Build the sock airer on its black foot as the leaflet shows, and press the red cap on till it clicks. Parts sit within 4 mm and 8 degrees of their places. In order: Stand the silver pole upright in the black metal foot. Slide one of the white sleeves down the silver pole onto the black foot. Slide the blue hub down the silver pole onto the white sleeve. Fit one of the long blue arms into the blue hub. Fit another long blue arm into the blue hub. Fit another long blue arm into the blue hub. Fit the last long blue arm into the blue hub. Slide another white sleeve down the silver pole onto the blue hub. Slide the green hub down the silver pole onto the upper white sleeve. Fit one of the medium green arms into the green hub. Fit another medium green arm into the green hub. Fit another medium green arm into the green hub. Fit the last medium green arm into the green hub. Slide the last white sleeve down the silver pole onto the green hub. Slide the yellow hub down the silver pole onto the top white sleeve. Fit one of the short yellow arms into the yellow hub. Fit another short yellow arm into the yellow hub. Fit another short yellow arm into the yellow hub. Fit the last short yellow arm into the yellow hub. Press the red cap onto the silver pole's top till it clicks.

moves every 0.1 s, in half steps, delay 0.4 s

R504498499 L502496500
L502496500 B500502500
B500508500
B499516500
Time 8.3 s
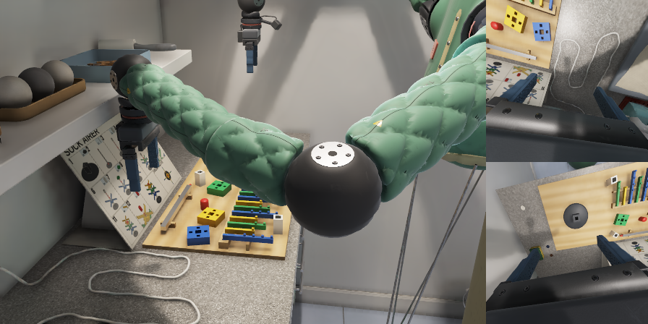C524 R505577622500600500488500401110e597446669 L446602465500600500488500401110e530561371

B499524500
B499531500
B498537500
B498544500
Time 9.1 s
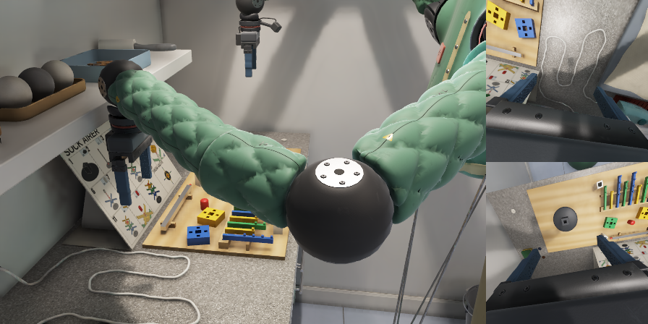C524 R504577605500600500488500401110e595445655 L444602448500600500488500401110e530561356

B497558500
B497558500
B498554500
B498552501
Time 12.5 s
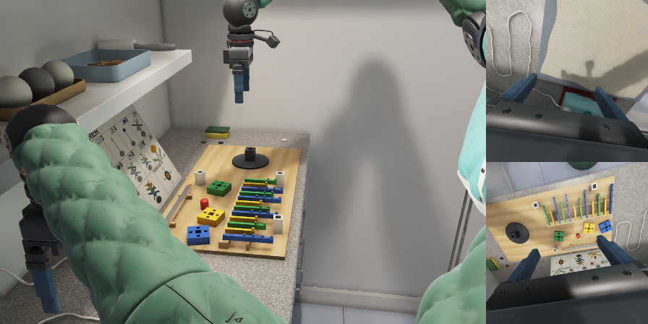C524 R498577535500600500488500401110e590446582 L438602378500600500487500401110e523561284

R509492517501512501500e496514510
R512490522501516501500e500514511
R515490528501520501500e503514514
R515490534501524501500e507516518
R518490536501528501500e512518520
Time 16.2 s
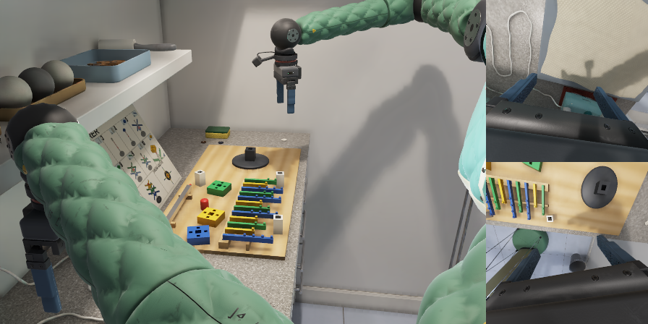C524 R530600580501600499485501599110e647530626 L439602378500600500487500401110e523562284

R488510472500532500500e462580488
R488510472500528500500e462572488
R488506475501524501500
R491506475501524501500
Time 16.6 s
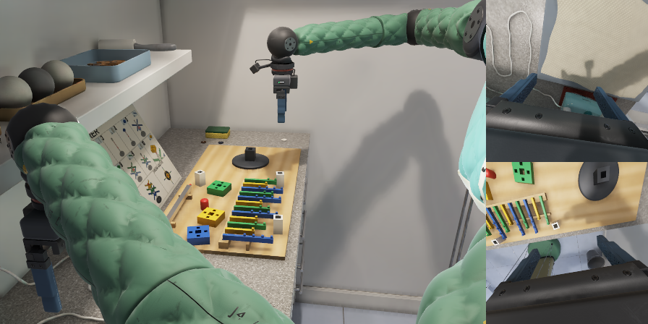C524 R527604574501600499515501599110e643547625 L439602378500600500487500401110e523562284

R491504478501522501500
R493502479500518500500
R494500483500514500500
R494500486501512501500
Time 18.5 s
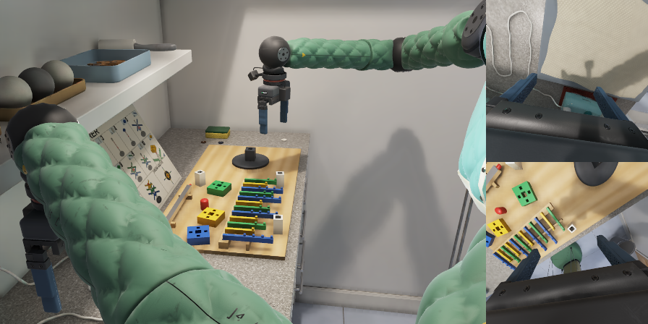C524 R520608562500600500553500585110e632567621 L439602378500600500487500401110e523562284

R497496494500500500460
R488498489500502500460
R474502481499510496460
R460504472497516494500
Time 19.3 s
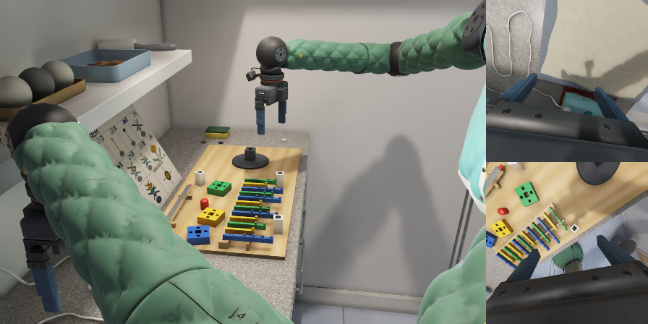C524 R518609560501600499556500583110e628572619 L439602378500600500487500401110e523562284

R401524432481550488500e386520454
R400522434483552489500e395514454
R397526434480552492500e403540439
R398530432479552493500e414556431
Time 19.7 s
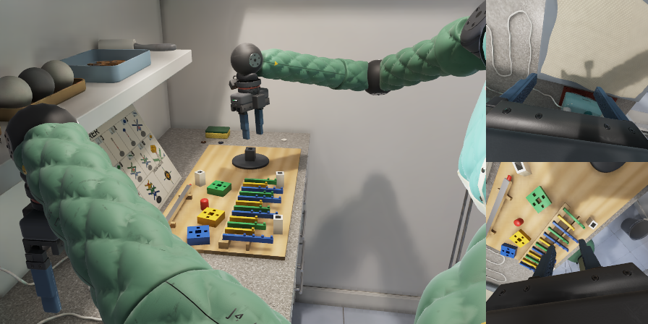C524 R502612551508599492573500568038e608585611 L438602379500600500487500401110e523562284

R397536434477552495500
R403540439477550498500
R417548448480544500500
R431552459484536502500
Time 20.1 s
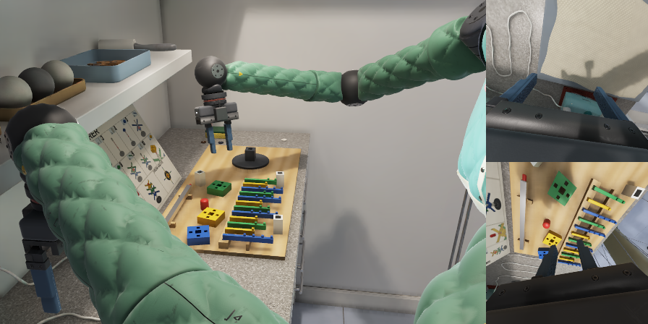C524 R480618537511596474593499536038e588591601 L438602378500600500487500401110e523561284

R449552470487530504500
R463548478490522504500
R480538489494512503500
R494530497499506501500
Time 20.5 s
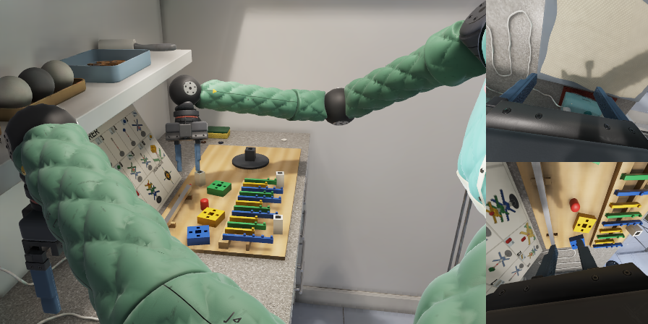C524 R459627523502590457600498501038e576602588 L438602378500600500487500401110e523561284

R500514503
hold
hold
hold
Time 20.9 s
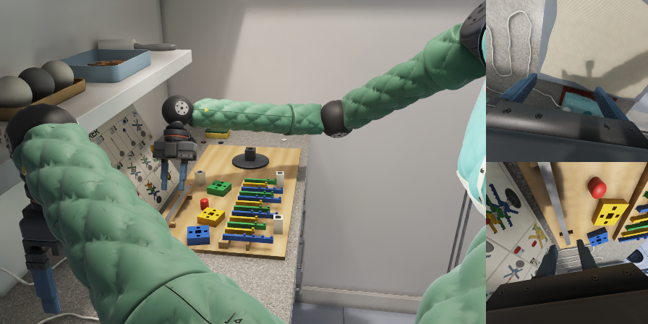C524 R449638518493587451599499485038e574608582 L439602378500600500487500401110e523561284

hold
hold
R503496503
hold
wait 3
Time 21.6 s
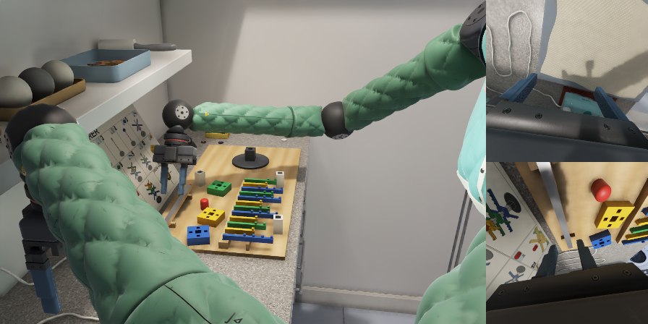C524 R449640518493587451599499484038e574609581 L439602378500600500487500401110e523561284

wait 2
R503510500
R501526501
R501540501499500501500
R503544503
R503542503
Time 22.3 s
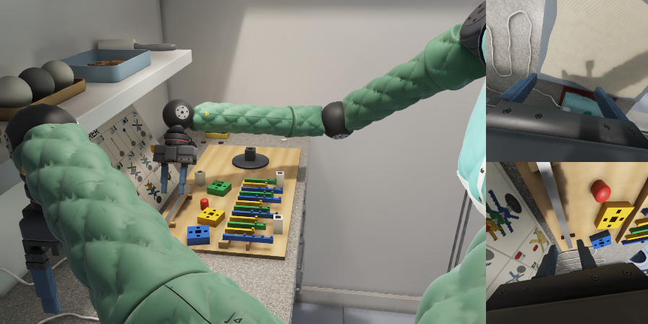C524 R449640518493587451599499484038e574609582 L439602378500600500487500401110e523561284

R501534501
R503524500
R503518500501500501462
R503510500
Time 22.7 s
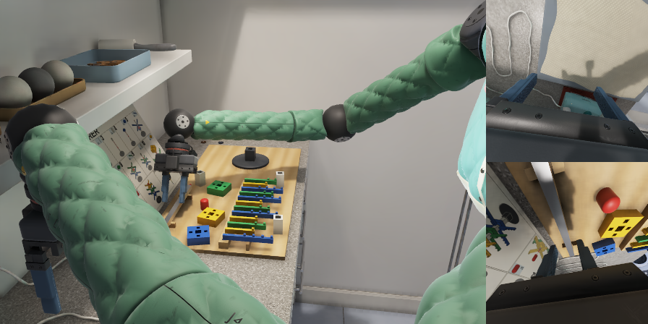C524 R449648519492586450599500484038e576611580 L438602378500600500487500401110e523561284

hold
hold
hold
hold
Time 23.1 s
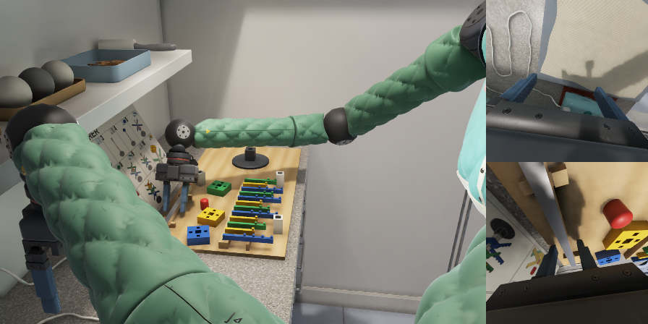C524 R449654519492587451599500484038e576613579 L438602378500600500487500401110e523561284

R501494501
R501482501
R504468501e483498489
R507452504503496500500
R514442508504490499500
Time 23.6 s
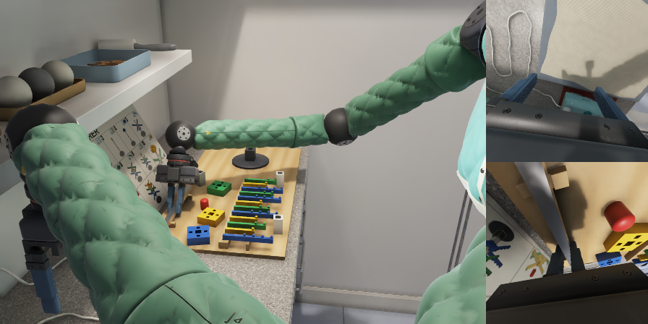C524 R449655519492587451599500484013e577614579 L438602378500600500487500401110e523561284

R524442518508482500500
R534452525513472498500
R547462535518462498500
R556466543523454502500
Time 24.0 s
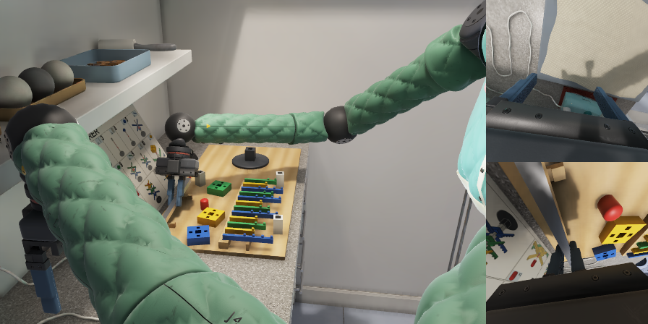C524 R450648519493587452599500486013e576612580 L438602378500600500487500401110e523561284

R565470551526448505500
R570470557528442508500
R569472558528440511500
R566474561529438514500
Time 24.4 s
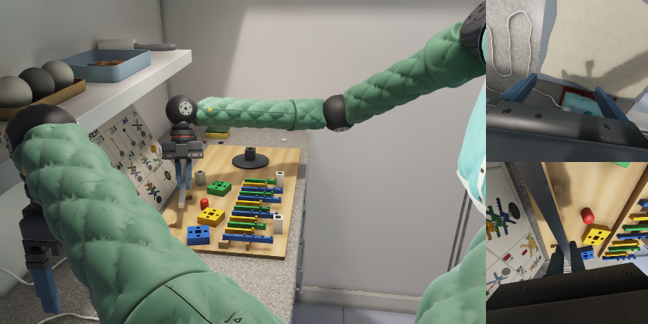C524 R458639525503592461600500510013e576605586 L438602378500600500487500401110e523561284

R562476560526440517500
R559480563523440519500
R555482567520438522500
R551484568517438525500
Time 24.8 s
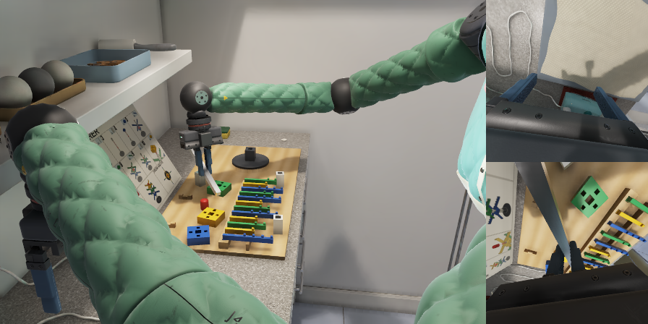C524 R470634536508598481589501546013e582594597 L439602378500600500487500401110e523561284

R548486568513440527500
R549486570512440528500
R546484567508440530500
R542484566503440531500
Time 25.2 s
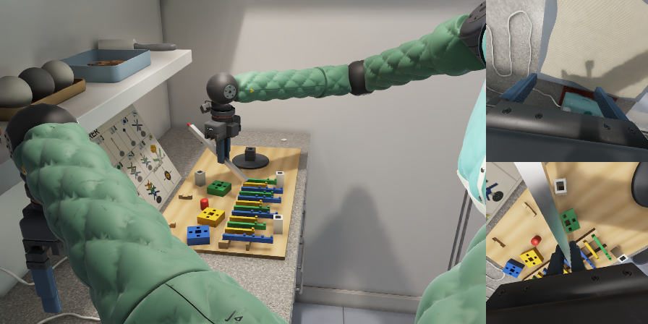C524 R483630550497600501558501581013e597582609 L439602378500600500487500401110e523561284

R541484564501440531500
R541482564498440531500
R536480557493446527500
R532480553492450526500
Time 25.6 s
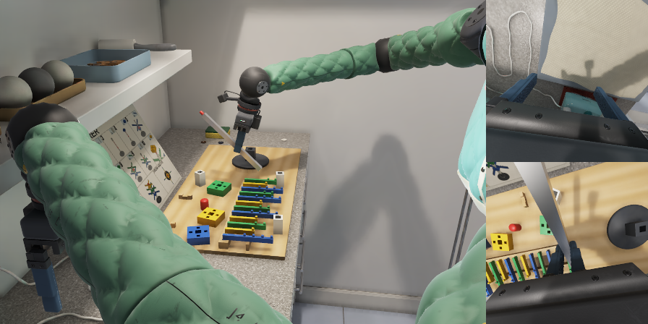C524 R494627567472596502511501599013e620566620 L439602379500600500487500401110e523561284

R528482546490454521500
R525482543490460519500
R521482542489462517500
R521482542489462517500
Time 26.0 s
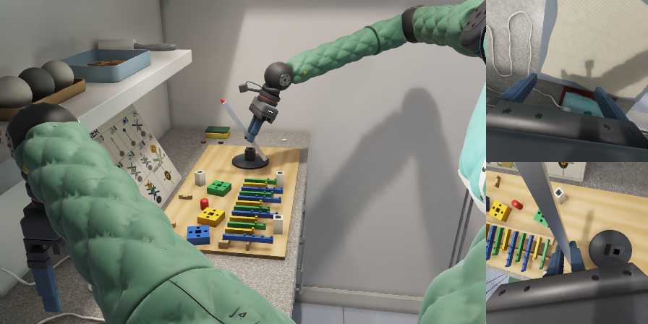C524 R502624581455588484467501595013e642543625 L439602378500600500487500401110e523561284

R523482542488460516500
R523480542486460514500
R525478546483454514500
R526476553479448516500
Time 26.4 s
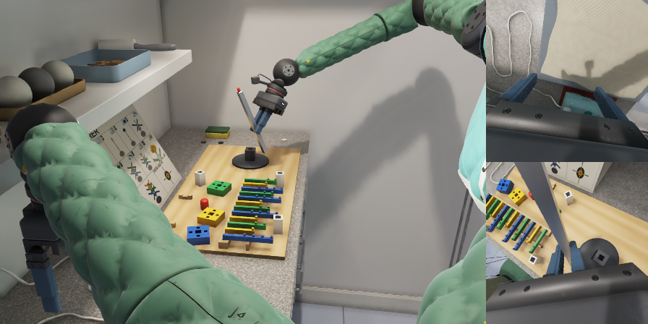C524 R507621591451579463440501580013e650530625 L439602378500600500487500401110e523562284

R528474558476446516500
R526480548476450513500
R523488534480456509500
R519496521485466505500
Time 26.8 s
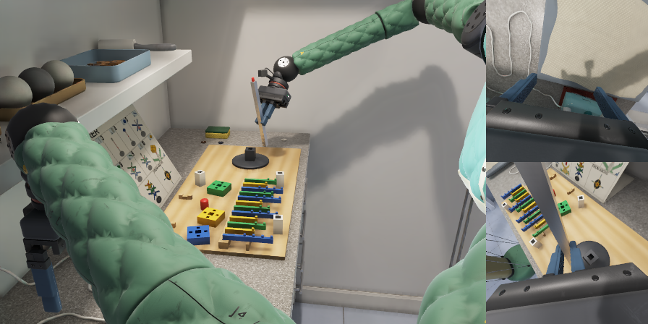C524 R512618602459569440418501557013e651529625 L439602378500600500487500401110e523562284

R516498512489474503500
R510500498493484502500
R505502489
hold
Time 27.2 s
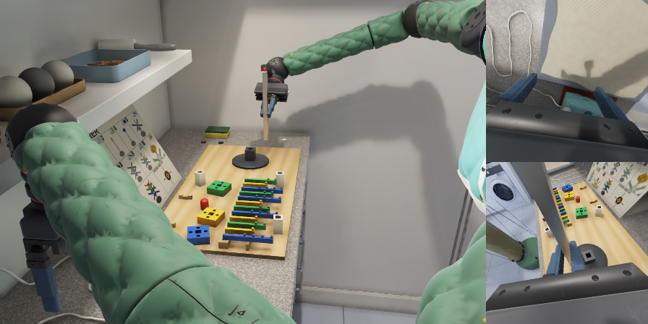C524 R516615612478554419403500526013e645539626 L438602379500600500487500401110e523562284

hold
hold
hold
hold
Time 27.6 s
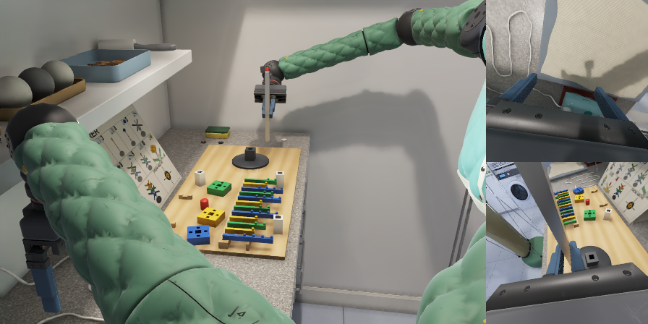C524 R517616612486550415401500517013e641545625 L439602378500600500487500401110e523561284

hold
R501496496
R503496494
hold
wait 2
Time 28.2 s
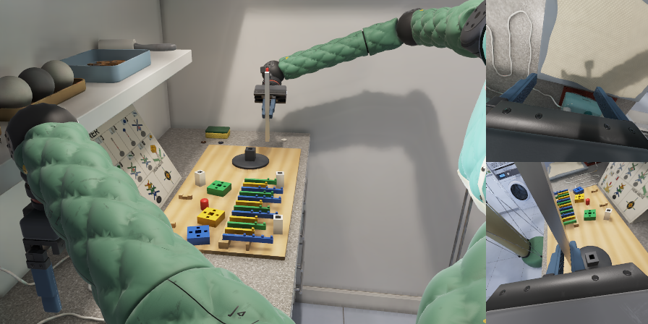C524 R517616612486550415401500517013e641545625 L439602378500600500487500401110e523562284

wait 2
R489496495
R474498492
R462502488
R452502487
R449502487
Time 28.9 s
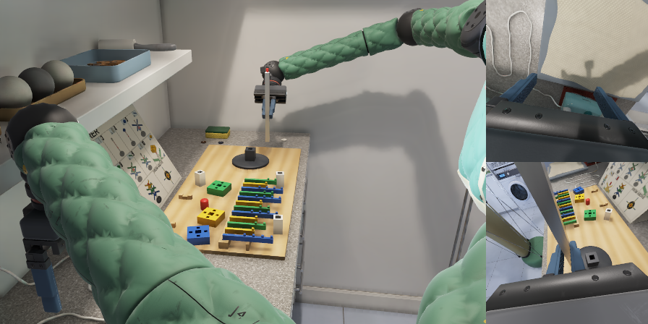C524 R517616612486550415401500517013e641545625 L439602378500600500487500401110e523561284

R455504487e443548490
R473510491501500501500e456534491
R490514493
R500512497
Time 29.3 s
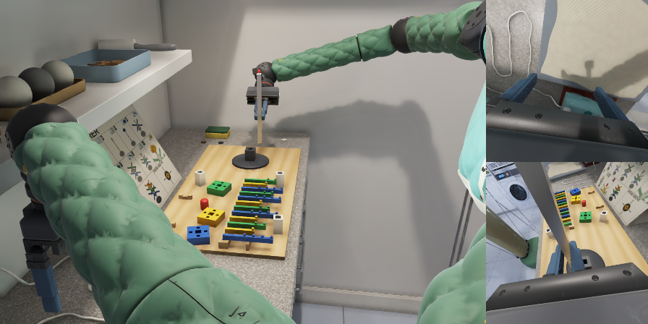C524 R509617610486550415401500516013e635553624 L439602378500600500487500401110e523562284

R504510499
R504506499
R503506497
hold
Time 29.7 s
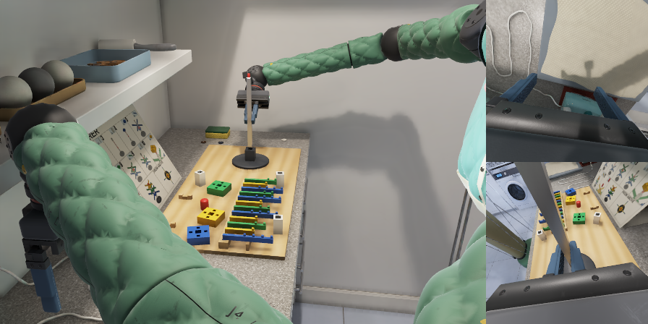C524 R502620609486550415401500516013e629558623 L438602379500600500487500401110e523561284

hold
hold
hold
R501510499
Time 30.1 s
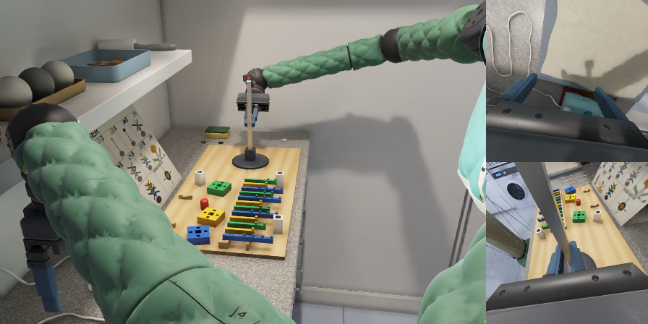C524 R502622609486550415401500516013e628559623 L439602378500600500487500401110e523561284

R501524499
R503530497
R501528499
R503522497
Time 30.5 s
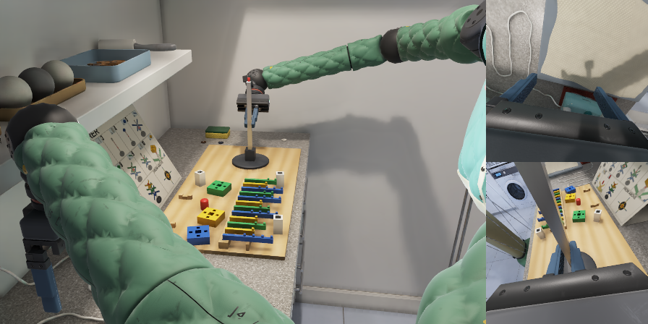C524 R502623609486550415401500516013e628559623 L439602378500600500487500401110e523561284

R501512496
R503504497500498503500
hold
hold
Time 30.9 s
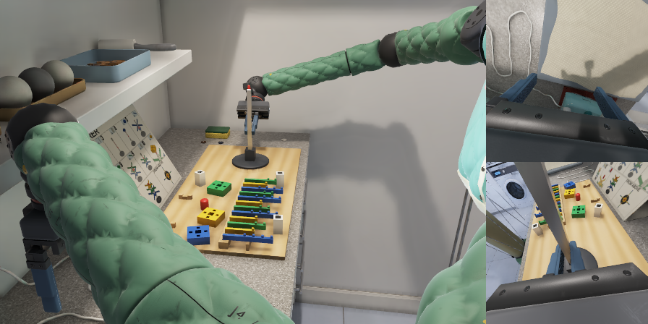C524 R502630609486550415401501516013e627562622 L439602378500600500487500401110e523561284

hold
R500498497500500500513
hold
hold
hold
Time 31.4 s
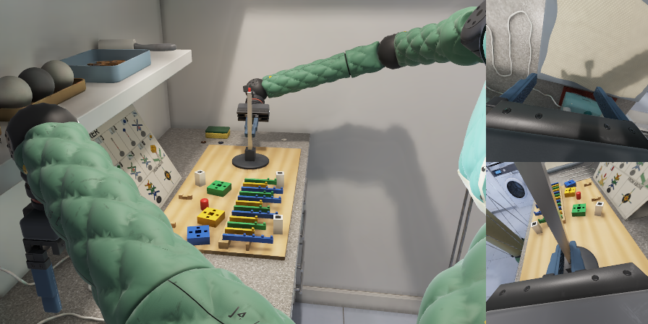C524 R502631609487550414401500515013e626564622 L439602378500600500487500401110e523561284

R506488503
R507476513
R516460527
R532444536503500500500
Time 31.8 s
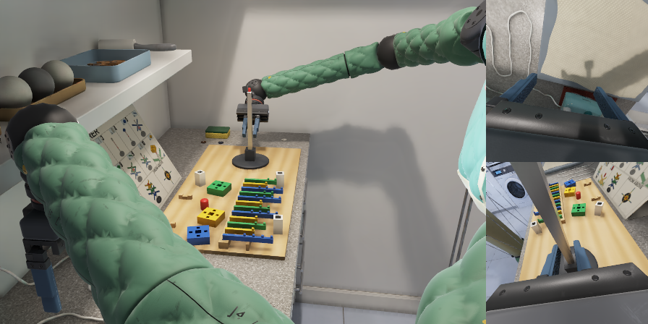C524 R502632609487550414401500515026e626564621 L438602379500600500487500401110e523561284

R554436539506498500500
R578432531507496498500
R594434515507494498514
R599440493510494498500
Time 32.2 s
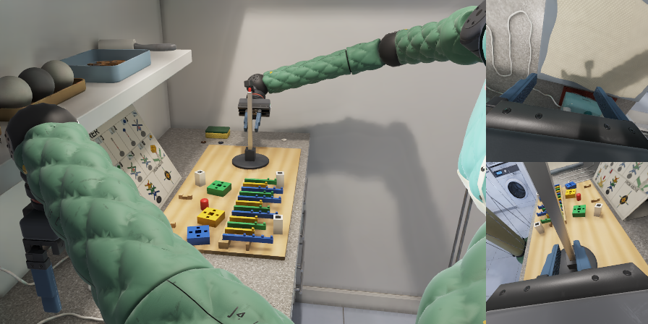C524 R504626613487550415401500515026e627562622 L438602378500600500487500401110e523561284

R591456460510494498500
R577472427508494500500
R563488403508494500500
R553496396510494498500
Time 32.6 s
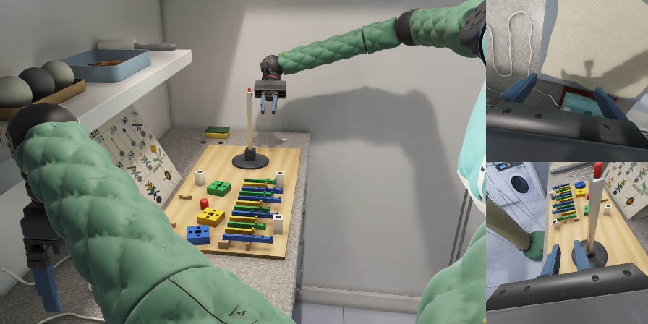C524 R521613619490555417401500512026e640545625 L439602379500600500487500401110e523561284

R541508392510494498500e521478495
R528522391508494500500
R504542398508492500500
R476560416510492498500
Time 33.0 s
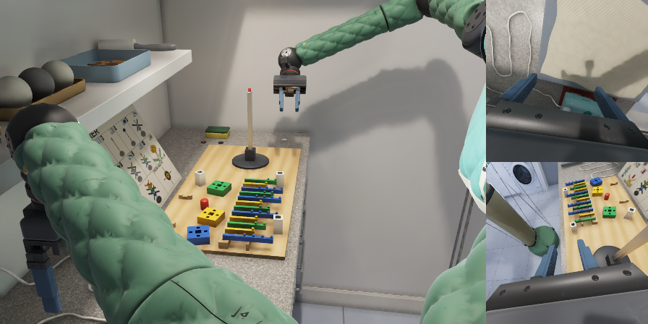C524 R537608603493561421400500508040e654524625 L439602378500600500487500401110e523562284

R451576436510494498500
R438580452508496500500
R441576463507496501500
R454570470507496501500
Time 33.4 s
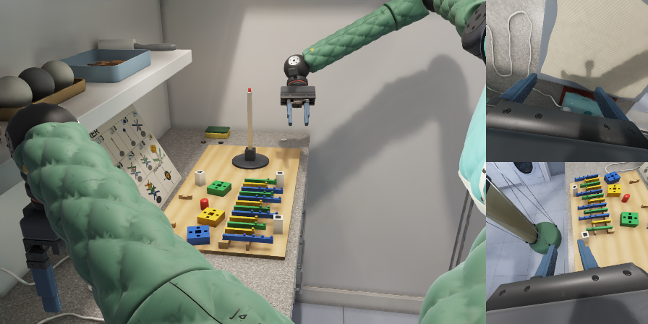C524 R540615581498567426400500503040e657520624 L439602378500600500487500401110e523562284

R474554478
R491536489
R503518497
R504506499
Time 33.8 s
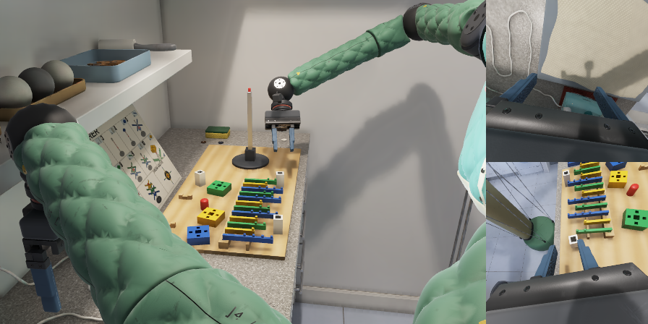C524 R529631572500570429400500500040e645541625 L438602379500600500487500401110e522562285

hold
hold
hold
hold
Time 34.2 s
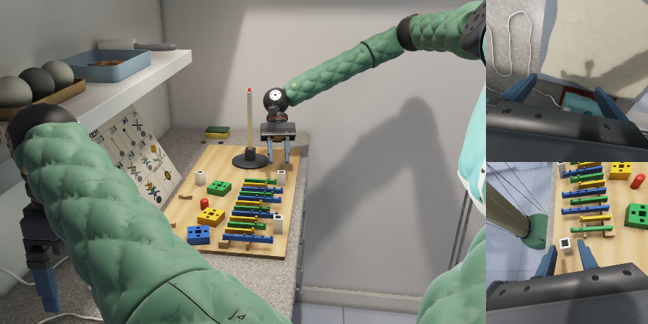C524 R525641570501572430400500499040e641550625 L439602378500600500487500401110e523562284

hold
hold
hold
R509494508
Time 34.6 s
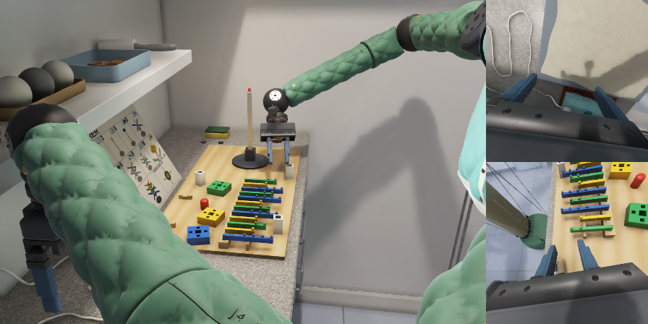C524 R525641570501572430400500499040e640550625 L438602378500600500487500401110e523562284

R517488522
R529480542500502500500
R539476554500504500500
R538486553
R529504539501502501500
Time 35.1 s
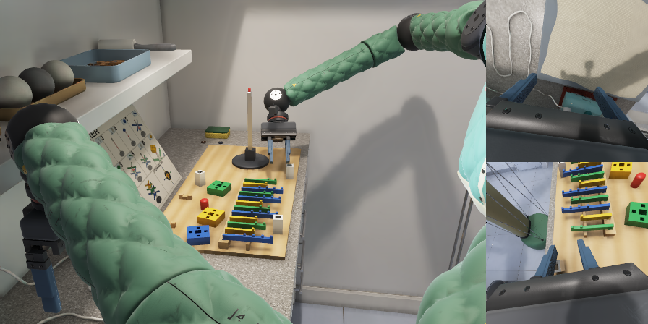C524 R526640571501572430400500499040e641549625 L439602378500600500487500401110e523562284

R516516518
R506516506
R501508499
hold
